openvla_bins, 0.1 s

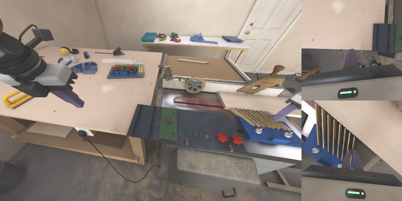R 639 91 513, 0 72 70, 93 -25 26, 9. L -260 11 366, 0 47 88, 100 -1 0, 0. Base. Head 0 44. Camera 1375, 0 -72 -69

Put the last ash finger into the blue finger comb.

128 124 125 128 128 128 19 128 128 128 128 128 128 1 128 128 128 128 128
